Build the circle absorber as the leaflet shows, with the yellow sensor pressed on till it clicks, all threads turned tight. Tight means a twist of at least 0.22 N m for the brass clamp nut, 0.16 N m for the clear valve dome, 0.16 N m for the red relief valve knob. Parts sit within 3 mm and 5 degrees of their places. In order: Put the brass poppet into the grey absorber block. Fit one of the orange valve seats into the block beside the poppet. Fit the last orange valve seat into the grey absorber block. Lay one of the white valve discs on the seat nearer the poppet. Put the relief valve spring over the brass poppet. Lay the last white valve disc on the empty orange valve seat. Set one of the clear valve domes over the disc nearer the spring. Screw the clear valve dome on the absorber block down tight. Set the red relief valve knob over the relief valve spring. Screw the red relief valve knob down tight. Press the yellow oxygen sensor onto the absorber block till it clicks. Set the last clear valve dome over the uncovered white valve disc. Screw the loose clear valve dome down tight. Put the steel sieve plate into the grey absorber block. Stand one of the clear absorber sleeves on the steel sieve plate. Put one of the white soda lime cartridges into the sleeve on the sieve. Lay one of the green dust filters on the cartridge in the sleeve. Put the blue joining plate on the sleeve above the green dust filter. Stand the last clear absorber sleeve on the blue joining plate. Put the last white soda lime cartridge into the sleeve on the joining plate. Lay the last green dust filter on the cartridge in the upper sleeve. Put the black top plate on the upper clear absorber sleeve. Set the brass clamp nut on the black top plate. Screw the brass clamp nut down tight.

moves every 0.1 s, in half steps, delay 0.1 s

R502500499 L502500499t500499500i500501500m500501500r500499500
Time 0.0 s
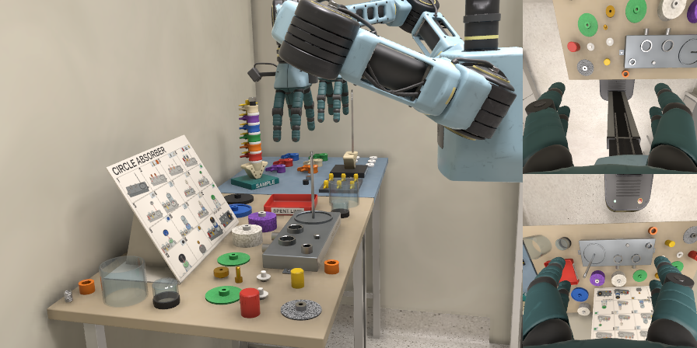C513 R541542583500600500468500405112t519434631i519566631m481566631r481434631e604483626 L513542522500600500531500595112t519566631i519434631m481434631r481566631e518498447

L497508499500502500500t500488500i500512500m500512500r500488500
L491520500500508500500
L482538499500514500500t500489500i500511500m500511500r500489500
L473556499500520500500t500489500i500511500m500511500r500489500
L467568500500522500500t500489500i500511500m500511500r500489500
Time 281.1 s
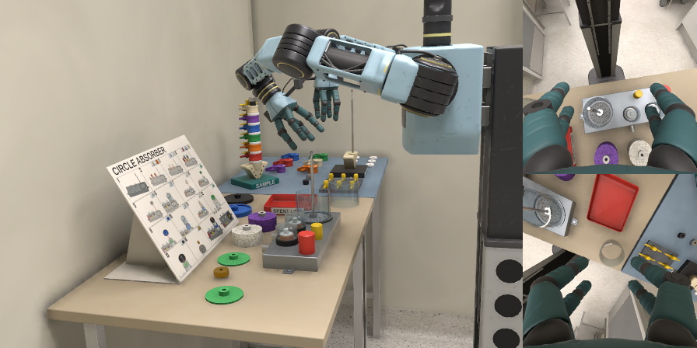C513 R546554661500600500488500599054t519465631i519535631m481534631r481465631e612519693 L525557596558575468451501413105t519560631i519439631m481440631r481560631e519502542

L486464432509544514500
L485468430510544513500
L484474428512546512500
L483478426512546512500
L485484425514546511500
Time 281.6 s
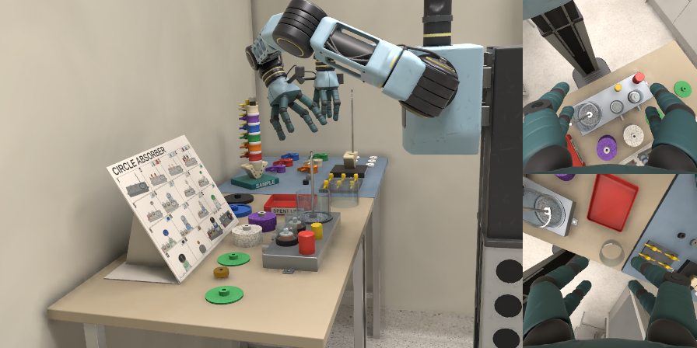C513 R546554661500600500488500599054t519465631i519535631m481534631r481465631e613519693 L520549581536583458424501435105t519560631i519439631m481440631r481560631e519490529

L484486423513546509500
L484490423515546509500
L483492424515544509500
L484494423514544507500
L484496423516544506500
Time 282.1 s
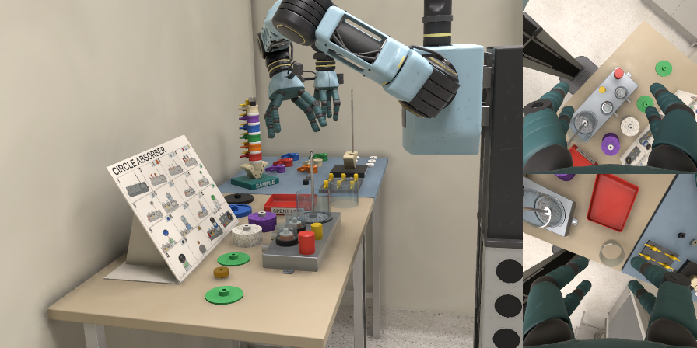C513 R546554661500600499488500599054t519465631i519535631m481534631r481465631e613519693 L516547566516590459407500463105t519560631i519439631m481440631r481560631e519485512

L484500422515544504500
L482502422517546503500
L482506422516546501500
L482506422516546501500
L484510423516544501500e525528401
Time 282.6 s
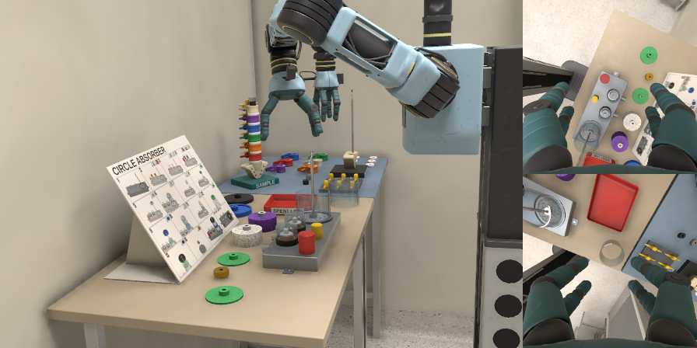C513 R546554661500600499488501599054t519465631i519535631m481534631r481465631e613519693 L511548551502595468400501496105t519560631i519439631m481440631r481560631e521488491

L484512423515544500500e530534402
L485516425515544500500e534542403
L483520426516544497500e538552405
L482526429516544497500
L483532431515544495500
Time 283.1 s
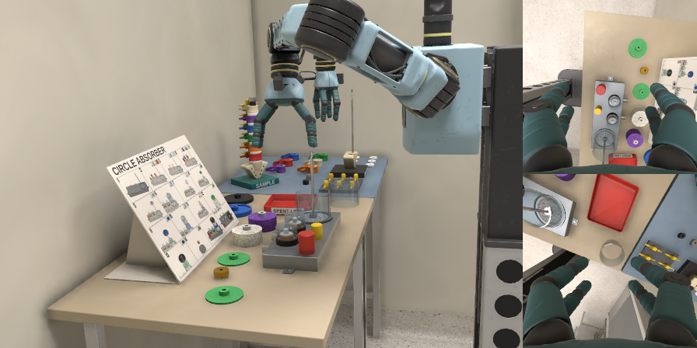C513 R546553661500600500488500599054t519465631i519535631m481534631r481465631e613519693 L507551535494598480404500528105t519560631i519439631m481440631r481560631e528497470

L485540434515546493500
L487544438515546493500
L487552444514546491500
L489556452512544492500
L491556462510540493500
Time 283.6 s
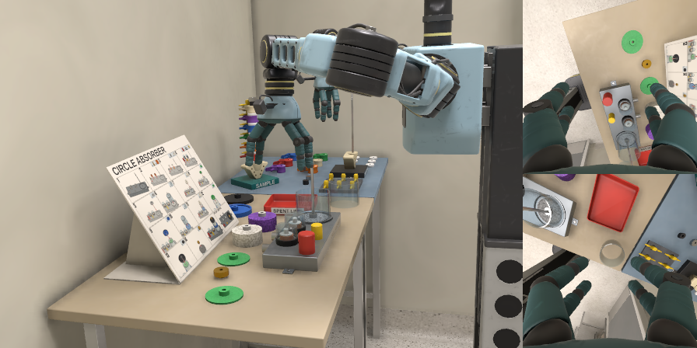C513 R546553661500600500488500599054t519465631i519535631m481534631r481465631e613519693 L504559524495600492416500554105t519560631i519439631m481440631r481560631e536509458

L494552472510536493500
L498542481508528494500
L499532487505520496500
L501520493503512497500
hold
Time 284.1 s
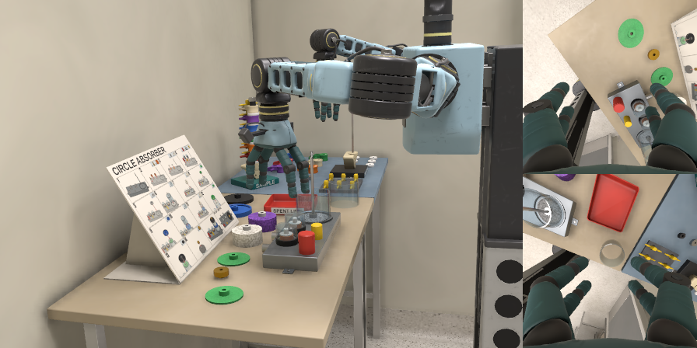C513 R546553661500600500488500599054t519465631i519535631m481534631r481465631e613519693 L502570518500600500432500574105t519560631i519439631m481440631r481560631e542517452

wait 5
L503498501
hold
hold
L503500501
hold
hold
hold
R502504499 L502504499
